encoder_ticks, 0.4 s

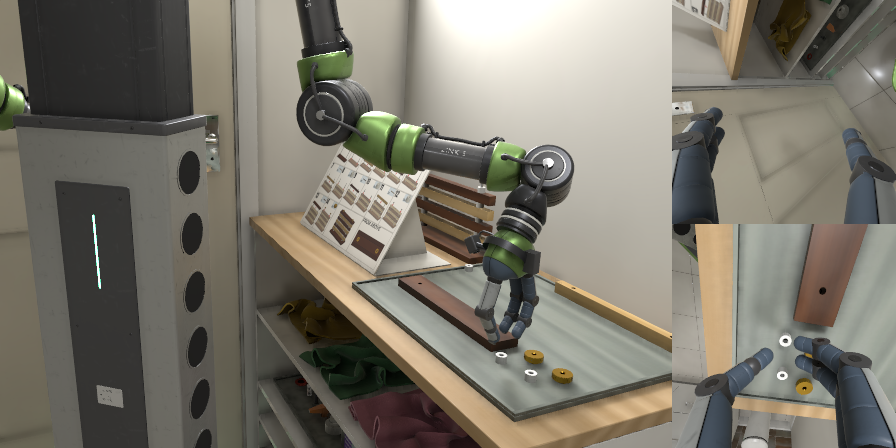R joints 96 4 80 -35 -103 -64, -21 -580 63, 0 0 -100, 82 -57 0, 23, tips 0 -21 146, 12 19 146, -12 19 146. L joints -9 -48 111 0 -53 -1, 236 193 66, 76 -13 -64, -63 11 -77, 126, tips 0 75 145, 12 -74 147, -12 -74 147. Torso joints 790. Base. Camera -929 -583 475, 92 27 -28, 29 -96 2
3143,2093,2957,1647,879,1325,23,0,-21,146,12,19,146,-12,19,146,1944,1501,3308,2052,1449,2038,126,0,75,145,12,-74,147,-12,-74,147,790,0,0,2048

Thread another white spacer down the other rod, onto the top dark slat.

3143,2106,2894,1652,921,1354,23,0,-20,146,12,20,147,-12,19,147,1942,1501,3308,2051,1449,2040,126,0,75,145,12,-74,147,-12,-74,147,790,0,0,2048
